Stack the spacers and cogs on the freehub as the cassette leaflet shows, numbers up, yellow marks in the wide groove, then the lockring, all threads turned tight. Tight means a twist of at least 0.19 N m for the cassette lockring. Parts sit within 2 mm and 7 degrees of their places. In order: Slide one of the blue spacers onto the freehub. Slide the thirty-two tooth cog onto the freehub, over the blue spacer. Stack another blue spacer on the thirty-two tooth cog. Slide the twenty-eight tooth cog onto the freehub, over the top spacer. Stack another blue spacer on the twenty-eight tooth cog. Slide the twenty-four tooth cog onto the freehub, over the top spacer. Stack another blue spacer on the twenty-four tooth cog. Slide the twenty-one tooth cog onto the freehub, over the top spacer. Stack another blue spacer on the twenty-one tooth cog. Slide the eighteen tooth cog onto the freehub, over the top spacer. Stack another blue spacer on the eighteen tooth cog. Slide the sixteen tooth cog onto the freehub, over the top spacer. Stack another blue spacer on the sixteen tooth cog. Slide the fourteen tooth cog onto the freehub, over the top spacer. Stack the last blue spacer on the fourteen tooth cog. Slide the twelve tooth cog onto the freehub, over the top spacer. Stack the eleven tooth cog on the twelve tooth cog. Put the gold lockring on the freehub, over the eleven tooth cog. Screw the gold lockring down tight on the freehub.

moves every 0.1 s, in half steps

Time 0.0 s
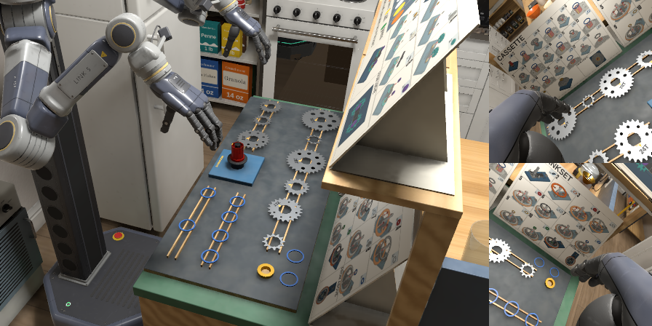C537 R479641467500600500595500468096t515488623i521606624m504606625r487607622l472604602e397639454 L509654586500600500405500532096t515512623i521394624m504394625r487393622l472396602e466646658

R498498502 L498498502
Lt507496501i500497499m500499500
Lt537474501i501491496m500491499r500496499
Lt558443487i503475486m500478495r498487495l497496497
Lt552417467i505469479m500461482r496472485l494491493
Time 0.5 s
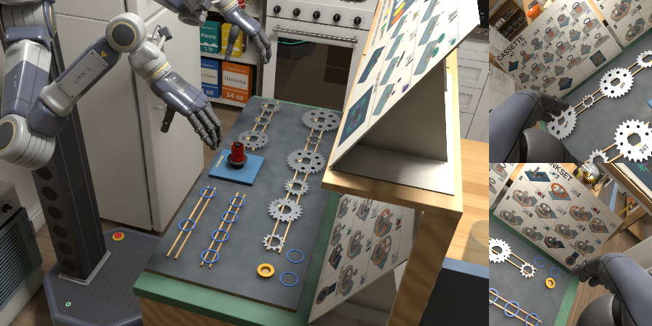C537 R479641467500600500595500468096t515488623i521606624m504606625r487607622l472604602e397639454 L509654586500600500405500532090t550490624i522386621m504384624r487389620l471395602e466646658

Lt513410453i505469475m500464479r496469480l490484486
Lt487436462m500480487l491484485
Lt479467481i501496495m500493493r499491492l494492492
Lt489490496i500503503m501500499l497497496
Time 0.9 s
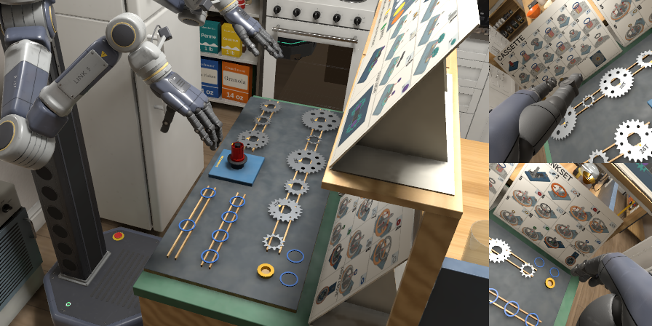C537 R479641467500600500595500468096t515488623i521606624m504606625r487607622l472604602e397639454 L509654586500600500405500532033t564402577i527357598m504351606r483358601l462382591e466646658

Lt496498500i498522514m501511507r500505504l499500500
Lt501502501i497542512m501535514r501523513l501508504
Lt503504503i497552502m500553509r503545512l504527508
Lt505504502i498539492m500548498r503549503l506542502
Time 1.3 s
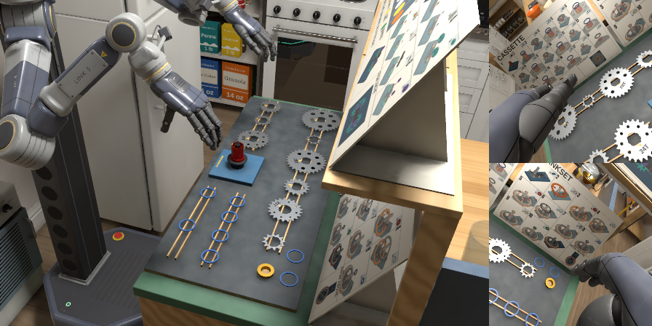C537 R479641467500600500595500468096t515488623i521606624m504606625r487607622l472604602e397639454 L509654586500600500405500532000t561401578i523400614m505384619r485381614l463393598e466646658

Lm500529494r502538494l505536496
Li500507496m500512497
Lt500501501m500506498r500508497
Lr500504498l501504497
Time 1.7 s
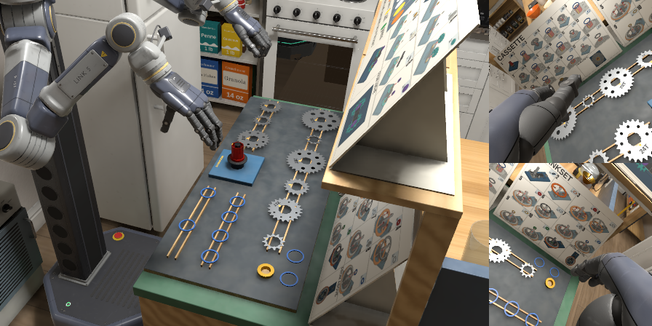C537 R479641467500600500595500468096t515488623i521606624m504606625r487607622l472604602e397639454 L509654586500600500405500532000t565404579i523420605m505414613r487419608l468429594e466646658

hold
Ri501500500r500489501l500498501
Ri502500500m501500500r500458494l502476507
Rm502500500r502436467l506446496
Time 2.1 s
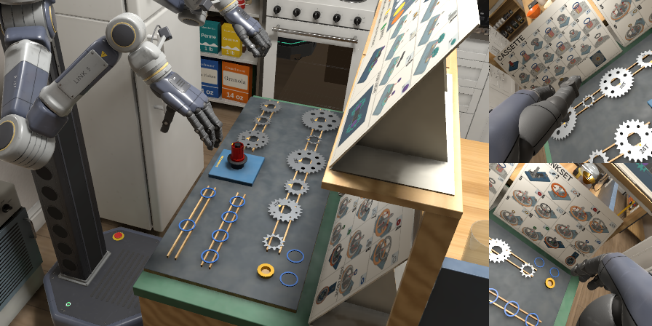C537 R479641467500600500595500468096t515488623i522605624m504606625r487592623l472599605e397639454 L509654586500600500405500532000t564404580i523420605m505415611r487421606l469431591e466646658

Rm502500500r503447447l507438468
Ri501500500r502475452l504460454
hold
Rl501500485
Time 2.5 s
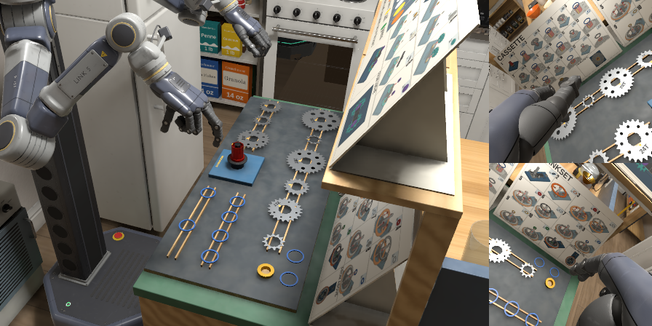C537 R479641467500600500595500468096t515488623i524605624m506606625r490540569l478539566e397639454 L509654586500600500405500532000t564404580i523420605m505415611r487421606l469431591e466646658

Rr500500498l501500497
R498504502l501500498 L498506502
R498518502e500518500 L498518502e500518500
R498534500r500500499l500500498e502536500 L498532500e502534498
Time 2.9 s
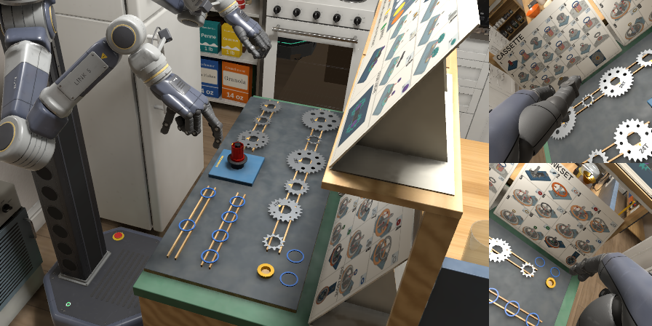C537 R479643467500600500595500468096t515488623i524605624m506606625r490540567l479539562e397641454 L509656587500600500405500532000t564404580i523420605m505415611r487421606l469431591e466648658

R498546500l500500498e500546502 L498546500e498544498
R498546500e498544502 L498548500e496546499
R498544502e500544502 L498544502e496544499
R498538504e502540500 L498538502e500540500
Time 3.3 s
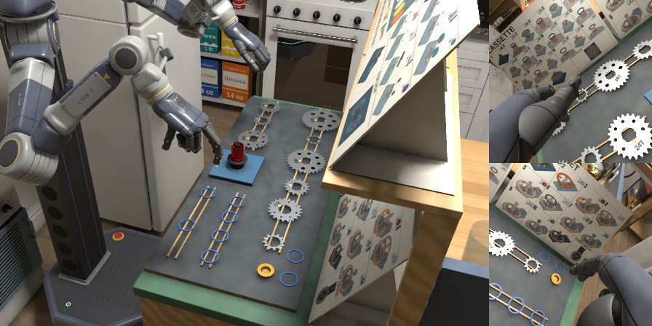C537 R479653466500600500595500468096t515488623i524605624m506606625r490540566l478539560e397651454 L509666586500600500405500532000t564404580i523420605m505415611r487421606l469431591e465658658

R498536504e502538498 L498536502e502538500
R498532502e504534497 L498532502e506536499
R498520500e507526495 L498520500e510526499
L498506500
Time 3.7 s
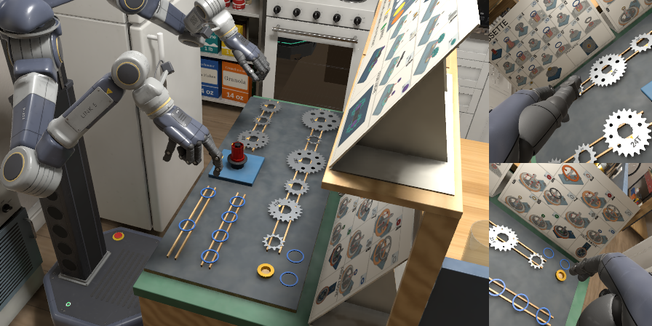C537 R479660467500600500595500468096t515488623i524605624m506606625r490540566l478539560e397659454 L509673586500600500405500532000t564404580i523420605m505415611r487421606l469431591e466666658

hold
hold
hold
R498500502
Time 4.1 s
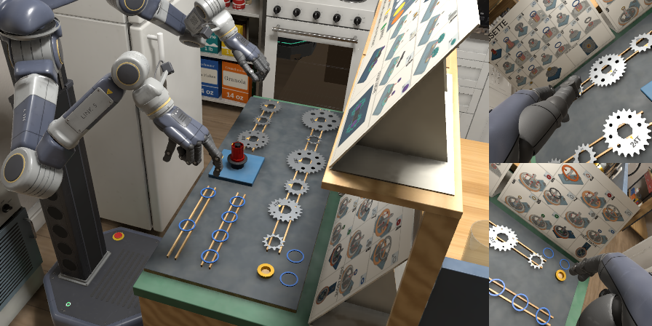C537 R479660467500600500595500468096t515488623i524605624m506606625r490540566l478539560e397659454 L509673586500600500405500532000t564404580i523420605m505415611r487421606l469431591e466665658

B503500500
B512500501
B525500502
B533500502
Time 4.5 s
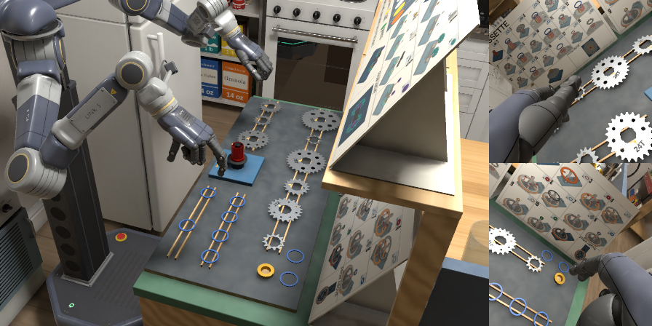C537 R483660466501600500595499468096t515488623i524605624m506606625r490540566l478539560e403659452 L513673585500600500405500532000t564404580i523420605m505415611r487421606l469431591e471666656

B533500502
B526500501
B513500500
hold
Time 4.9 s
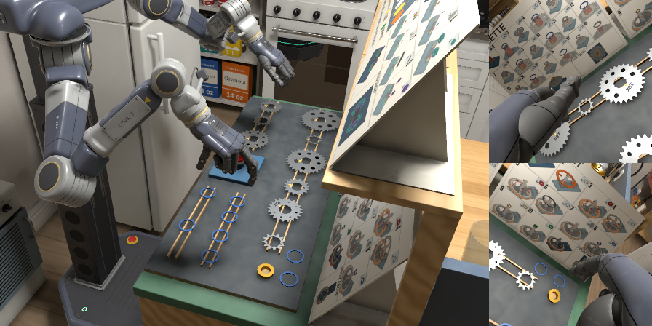C537 R498661461499600500595501469096t515488623i524605624m506606625r490540566l478539560e414659449 L527674581499600500405499532000t564404580i523420605m505415611r487421606l469431591e482666653

hold
hold
hold
hold
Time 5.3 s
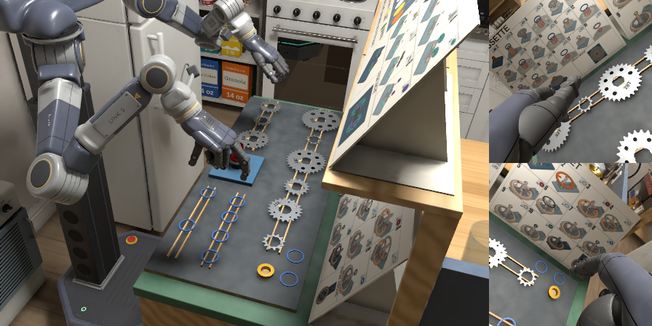C537 R494660462500600500595500469096t515488623i524605624m506606625r490540566l478539560e413659449 L523673582500600500405500531000t564404580i523420605m505415611r487421606l469431591e481666653

hold
hold
hold
hold
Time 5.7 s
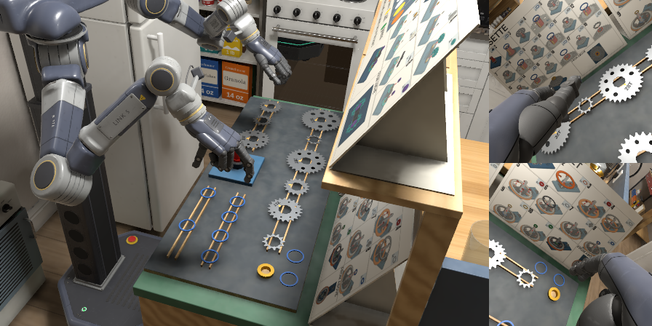C537 R495660462500600500595500469096t515488623i524605624m506606625r490540566l478539560e413659449 L524673582500600500405500532000t564404580i523420605m505415611r487421606l469431591e481666653

R496512514t500502501i500496501m500498500 L513508506498498500500
R494530530t500510501i500486501m500489500 L533520512496496499500
R490548549t500511501i500486501m500488500 L552534519492494501500
R486562563t500514501i500488500m500488500 L565542524490490501500
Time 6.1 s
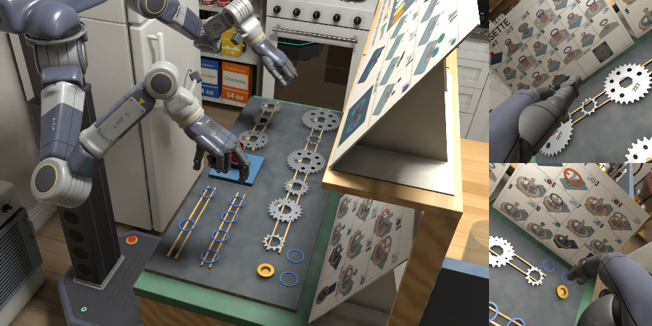C537 R494667468500600500595500468085t515496624i524593626m506598625r490540566l478539560e412664452 L531678584499600497404500529000t564404580i523420605m505415611r487421606l469431591e478668654

R483570570t500512500i500490500m500488500 L573548529488490498500
R481572572t500511500i500496500m500489500e477552541 L577550530488490498500e478516501
R481572572t500505500i500496500m500495500e474548543 L579550530488488498500e488510498
R483574570500500498500t500501500i500501500e474548549 L579550530488488498500e495510493
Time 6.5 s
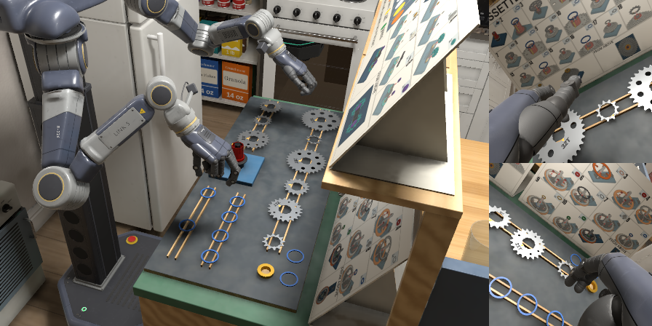C537 R490683483500600500595500468062t515509624i524586626m506585625r490540566l478539560e407675461 L548689590500599488402502521000t564404580i523420605m505415611r487421606l469431591e474672654

R483574570t500508500i500495500m500497500r500500499l501500499e471546553 L579550528488488498500e501508490
R483572570t500502500i500498500m500498500r500501500e471540553 L579550528488490498500e508504487
R483570570t500509500i500495500m500495500r500500499e472532549 L577550528488490498500e514500486
R483566568t500498500i500501500m501500500r500500501e475524539 L577548528488488498500e520496484
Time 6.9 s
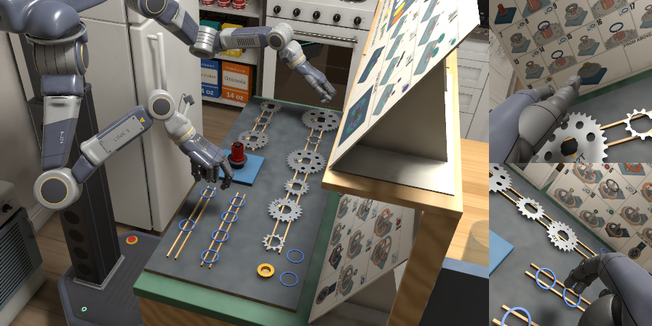C537 R487699499501600500595499468055t515513625i524582626m506583625r490540565l479539559e400684473 L566700596501598480401503513000t564404580i523420605m505415611r487421606l469431591e475672651

R485552553 L577548528488488498500e526492483
R489536535m500501500 L573546525488490496500e529490481
R494518515 L556534519490492497500
Rt500499500 L537520513494494497500
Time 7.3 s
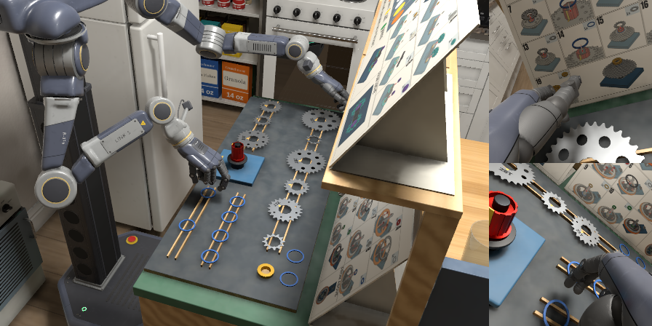C537 R485707508501600500595499468058t515511625i524583626m506583625r490540566l479539559e398686476 L582710602502596472400504505000t564404580i523420605m505415611r487421606l469431591e481670648

R496500499 L518508504498496498500
hold
hold
hold
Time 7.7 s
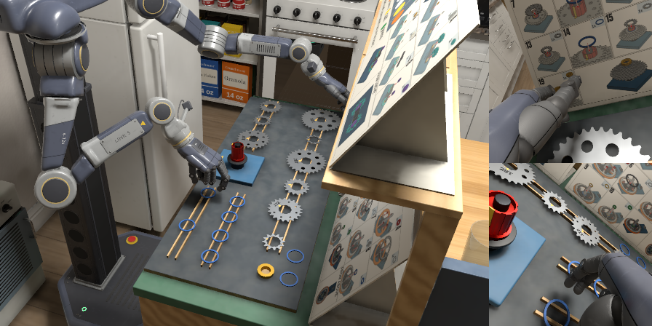C537 R485708508501600500595499468058t515511625i524583626m506583625r490540566l479539559e397686476 L584711603504596471400505504000t564404580i523420605m505415611r487421606l469431591e482670646

hold
hold
hold
L496496499
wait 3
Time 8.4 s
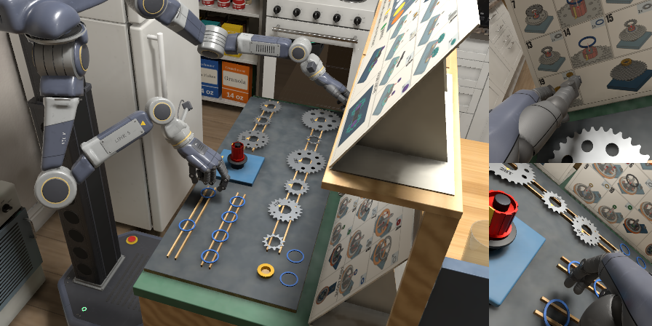C537 R485708508501600500595499469058t515511625i524583626m506583625r490540566l479539559e398686476 L584711603504596471400505503000t564404580i523420605m505415611r487421606l469431591e482670647

R498514498498500498500
R499528496t500503500i500497500m500497500
R499528496t500508499m500496499r500500499
R496524498t500502500m500498500r500501500
